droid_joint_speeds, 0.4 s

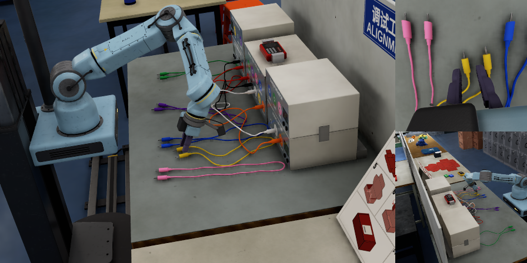R joints -8 68 -69 103 23 80 74, 414 -290 41, -40 -3 -92, -11 99 1, 24. Torso joints 487. Base. Camera 380 -1637 889, 5 86 -51, 99 -13 -11

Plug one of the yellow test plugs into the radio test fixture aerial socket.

[0.01, 0.10, 0.08, 0.02, 0.15, -0.11, 0.00, 0.67, 0.000, 0.000, 0.000, 0.000]
